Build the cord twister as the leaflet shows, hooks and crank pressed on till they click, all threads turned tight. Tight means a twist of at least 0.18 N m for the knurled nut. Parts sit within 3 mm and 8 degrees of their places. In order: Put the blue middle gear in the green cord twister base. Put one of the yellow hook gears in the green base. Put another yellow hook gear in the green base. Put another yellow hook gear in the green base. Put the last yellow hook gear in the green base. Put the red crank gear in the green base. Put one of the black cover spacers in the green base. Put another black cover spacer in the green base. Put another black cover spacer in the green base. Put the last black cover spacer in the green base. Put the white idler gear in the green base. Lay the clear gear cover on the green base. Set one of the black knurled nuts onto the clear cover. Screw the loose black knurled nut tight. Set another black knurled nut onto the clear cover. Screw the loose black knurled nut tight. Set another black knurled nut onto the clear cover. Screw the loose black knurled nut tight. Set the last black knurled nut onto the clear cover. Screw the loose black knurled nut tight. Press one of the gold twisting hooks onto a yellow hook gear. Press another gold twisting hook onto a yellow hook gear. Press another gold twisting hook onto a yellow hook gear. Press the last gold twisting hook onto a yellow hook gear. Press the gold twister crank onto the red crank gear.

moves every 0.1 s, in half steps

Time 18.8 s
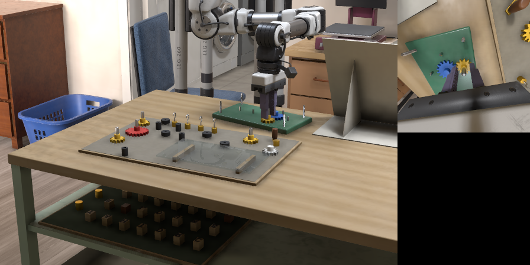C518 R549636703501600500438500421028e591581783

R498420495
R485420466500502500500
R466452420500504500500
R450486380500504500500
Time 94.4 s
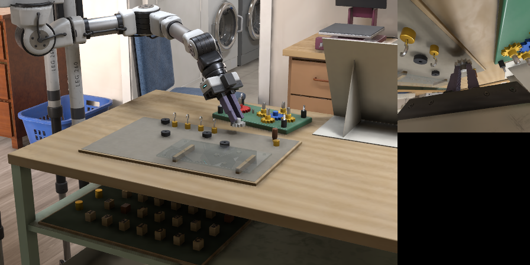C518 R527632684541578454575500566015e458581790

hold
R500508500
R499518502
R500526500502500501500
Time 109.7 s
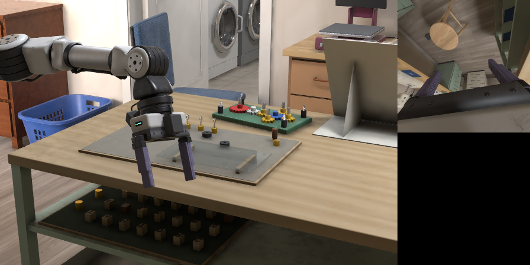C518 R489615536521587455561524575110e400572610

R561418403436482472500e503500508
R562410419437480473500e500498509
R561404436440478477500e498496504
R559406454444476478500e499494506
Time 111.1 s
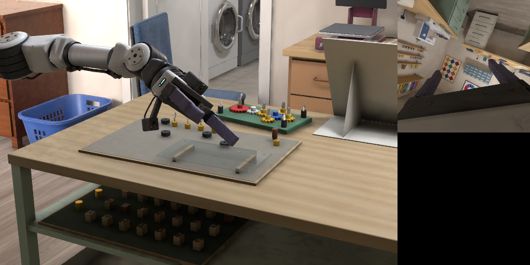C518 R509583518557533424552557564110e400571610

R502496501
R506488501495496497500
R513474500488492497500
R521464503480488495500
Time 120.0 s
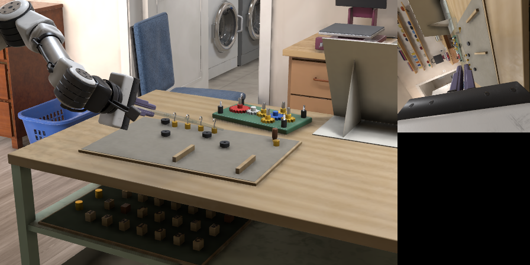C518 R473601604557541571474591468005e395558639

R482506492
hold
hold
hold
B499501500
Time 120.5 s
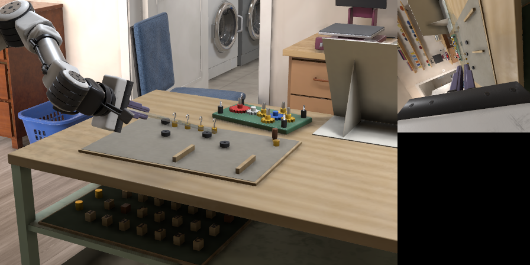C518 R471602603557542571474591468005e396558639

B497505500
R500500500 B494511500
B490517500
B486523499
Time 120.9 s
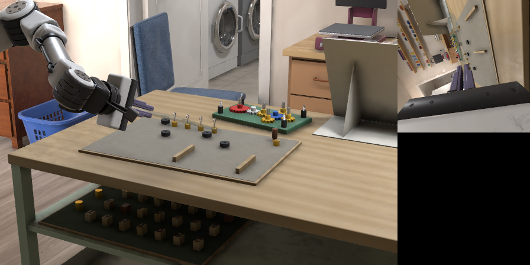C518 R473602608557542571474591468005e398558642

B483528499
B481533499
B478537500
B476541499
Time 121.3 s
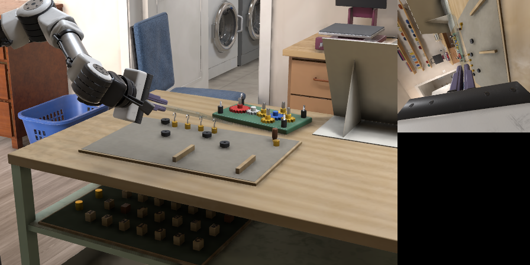C518 R481602621557542571474591468005e405558655

B475543499
B474545499
B473546499
B472546499
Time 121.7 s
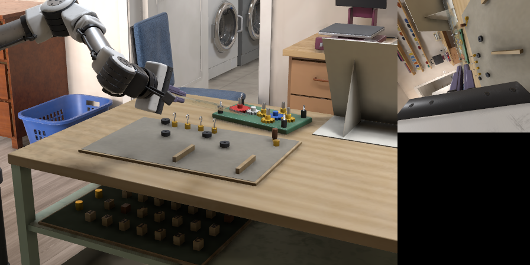C518 R492602638557542571474591468005e415558672

B473545499
B474544499
B475542499
B477539499
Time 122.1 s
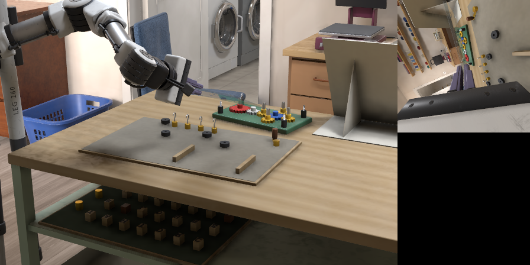C518 R502602655558542570474591468005e426558690

B479535499
B482531499
B484527500
B488521500
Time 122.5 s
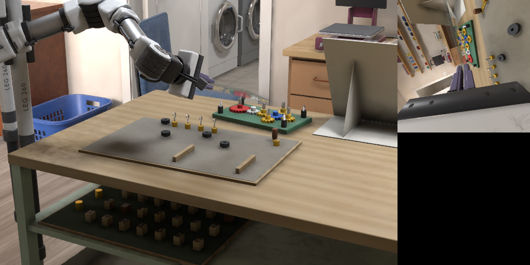C518 R509602667558542570474591468005e433558702

B491515500
B495509499
hold
hold
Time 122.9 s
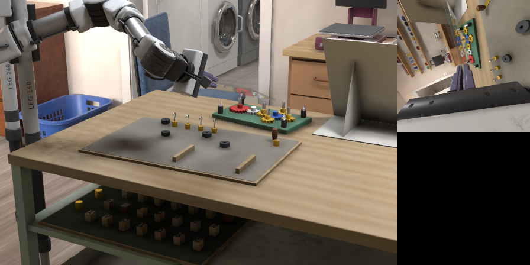C518 R511602670558542570474591468005e436558707

hold
hold
hold
R508504511503498499500
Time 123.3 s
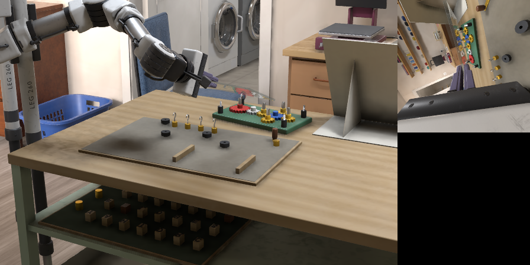C518 R510602670558542570474591468005e436558706

R518510524505498498500
R534522545509498495500
R548532562511500492500
R564544581514500489500e504528520
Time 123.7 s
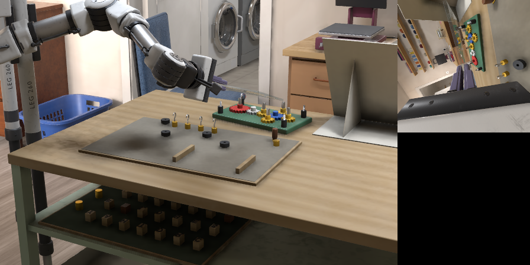C518 R517606678558537573477593472005e436561709

R572550593518500486500e506532516
R575552599518498484500
R574550596518498484500
R567546584517500488500
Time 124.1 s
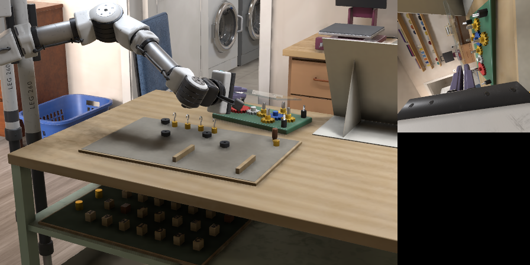C518 R533617699560521577487598484005e438569711

R556540570513500491500
R539530549508500493500
R524520529504500495500e502518496
R512510512
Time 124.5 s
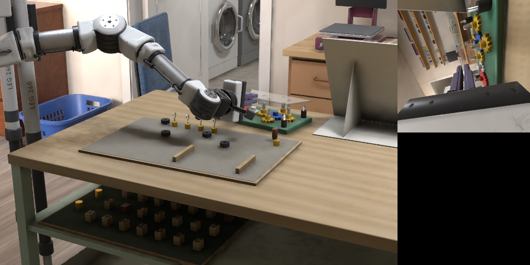C518 R540623707561515578491599489005e439577711

hold
hold
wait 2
R497500496503500499500
R495500496
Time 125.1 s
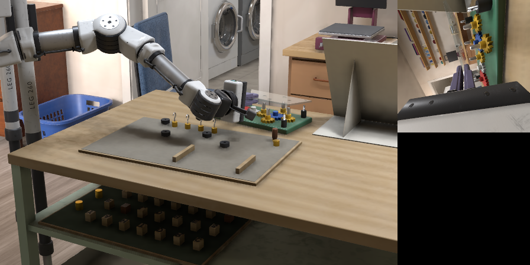C518 R540623707561514578491599489005e439577711

R496502494
R495502496501500498500
R497502496
R497502496
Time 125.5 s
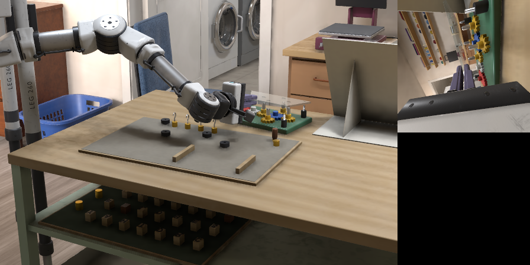C518 R540624706561514578491599489005e439578711

R498502499503500499500
R498504499
R500506500
R500508500
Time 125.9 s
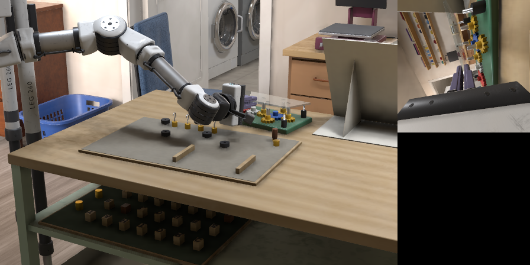C518 R539625706561513578491599490005e440578710

R500512500
R500516500
R500518500
R500518500
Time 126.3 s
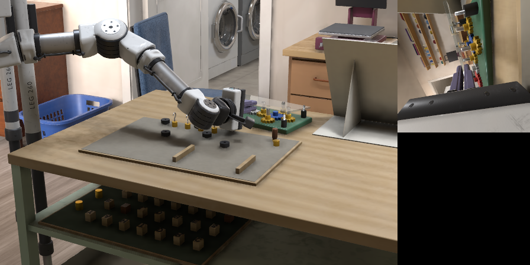C518 R540629706561513578491599490005e440580710

R500512500
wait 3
R500500500500500500540
R500500500500500500540
R500500500500500500540
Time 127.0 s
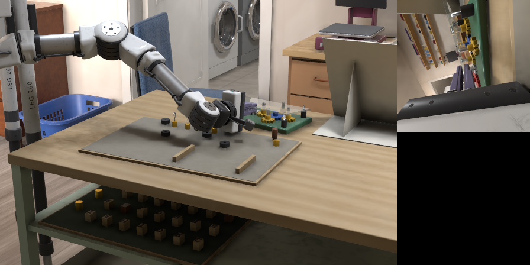C518 R540630706561513578492599490005e440582710

R498498499500500500540
R498498499500500500540
R500498500500500500526
R500500500
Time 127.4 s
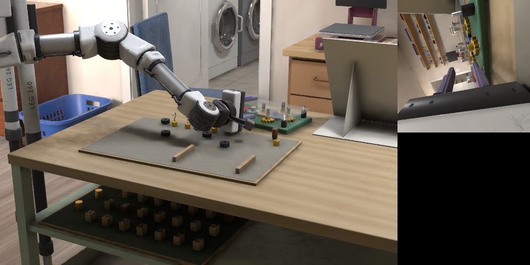C518 R539629706561513578492599490047e440581710

hold
R495502496
R492500489
R486498482
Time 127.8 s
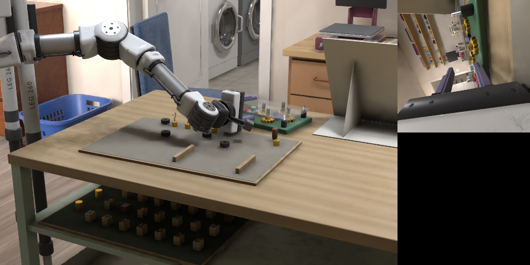C518 R539630706561513578492599490046e440581710

R484498477
R485494480498498499500
R490482484494496499500e501486494
R490478480481490498500e501480489
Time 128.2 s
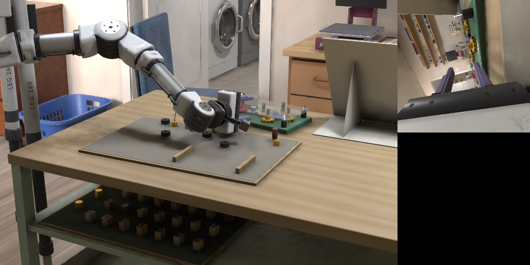C518 R536629702561514578492599489046e440580709

R483480466463478494500
R475490453449470496491
R474502446444468498500
R474506446445468501500
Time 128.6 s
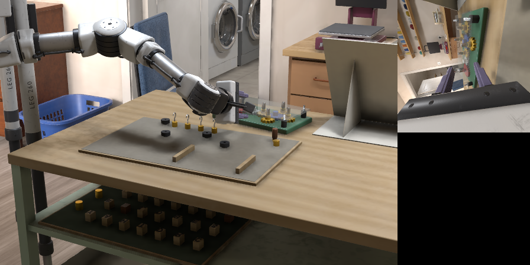C518 R532626693547537580499591458044e441579705

R474510446443470504500
R474512446441472508500
R476512447440474510500
R475512444442474511500e502502490
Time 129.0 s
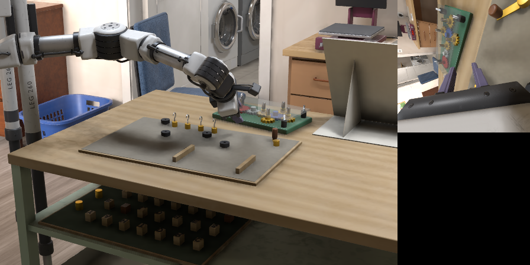C518 R527627682530569566507567426037e441581702

R476512443443476513500
R478510439442480515500
R476512438441484519500
R475512435441486519500
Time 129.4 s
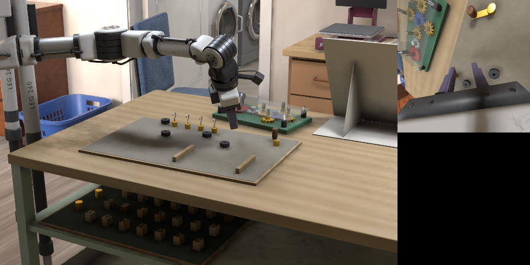C518 R522630670514592537514535407037e441583702

R475514431440488520500
R476514438448492518500
R482516450464496512500
R488514470481498507500
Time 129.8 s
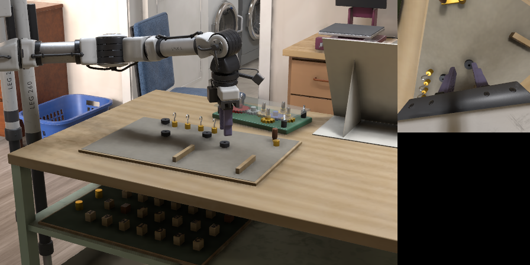C518 R517632658501600503518503402037e441588704

R496508485492500503500
hold
R500500500
hold
hold
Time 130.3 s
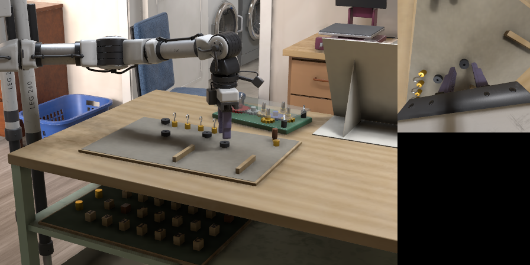C518 R517633656500600500518500402037e441589704

R500506500
R501514498
R501526498e499506502
R501532498
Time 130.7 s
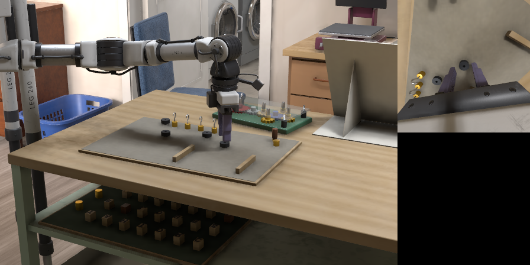C518 R517636656500600500518500402037e441590704

R500530500
R500522500500500500463
R500510500
hold
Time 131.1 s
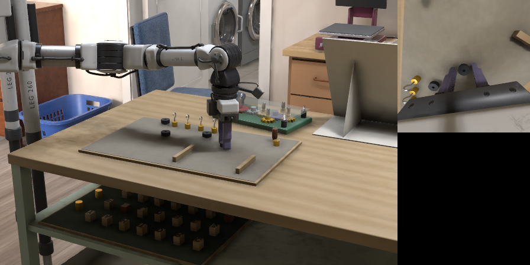C518 R517640656500600500518500402037e441592704

hold
hold
hold
R500498500
R500490500
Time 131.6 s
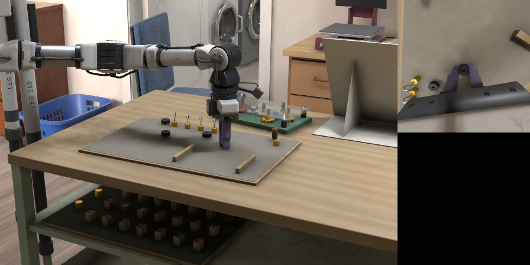C518 R517640656500600500518500402025e441592704

R500478500
R500454500
R500436500
R500424500
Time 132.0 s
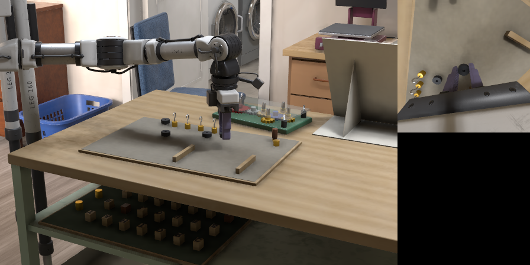C518 R517632656500600500518500402025e441589704

R500426500
R500442500
R500464500e497472496
R500484500e498484499
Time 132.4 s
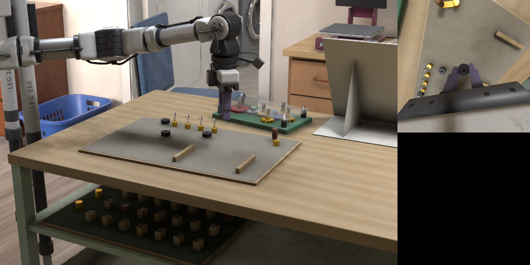C518 R517621656500600500518500402025e441582702

R500494500
hold
hold
B498502500
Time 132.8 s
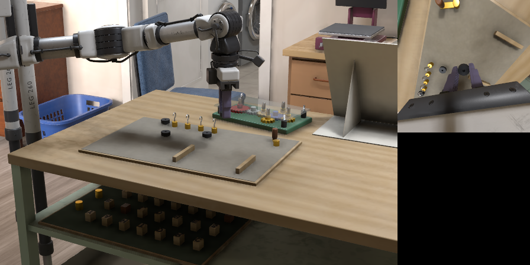C518 R517620656500600500518500402025e441581701

B493510499
B486520498
B480528498
B479528498
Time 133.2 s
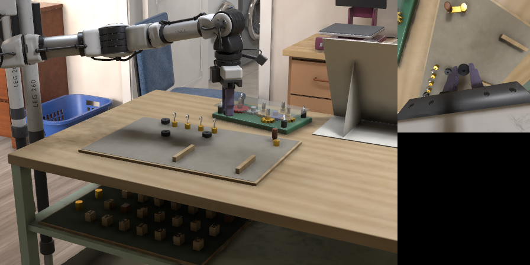C518 R520620662500600500517500402025e445581708

B484523498
B492512499
hold
B500500500
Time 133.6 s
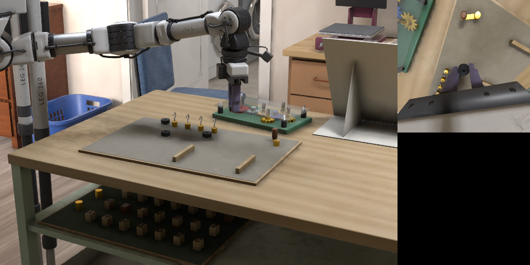C518 R523620669500600500517500401025e448581715

B499501500
B498503500
B497504500
B496505499
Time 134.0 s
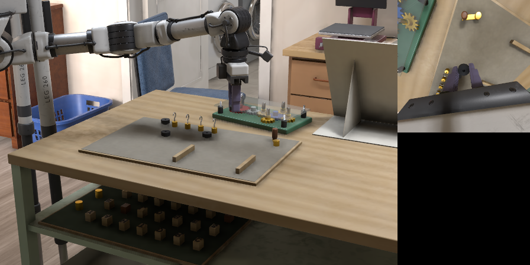C518 R524620669500600500517500401025e448581716

B496505499
B496506499
B495507500
B494508500
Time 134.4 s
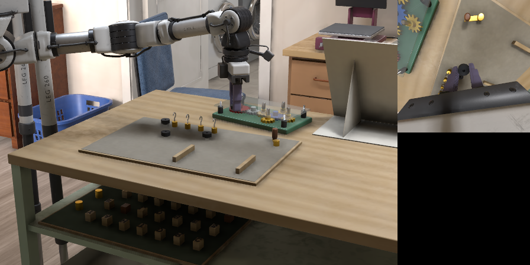C518 R525620671500600500517500401025e449581718

B494508500
B494508499
B494509499
B493509499
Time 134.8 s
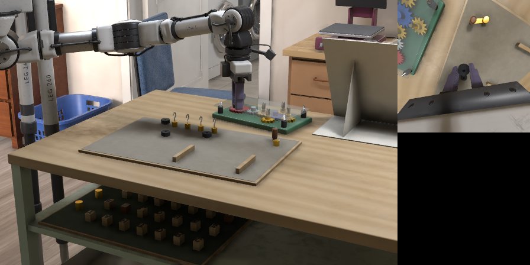C518 R526620675500600500517500401025e451581721

B493509499
B493509499
B493510499
B493510499
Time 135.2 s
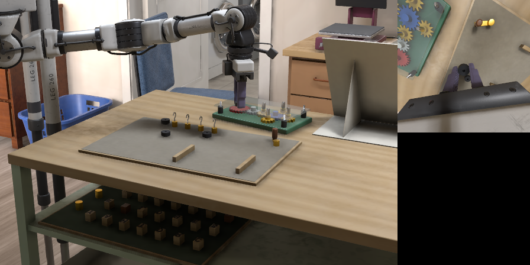C518 R528620679500600500516500401025e453581725

B494509499
B494509500
B494509500
B494508499
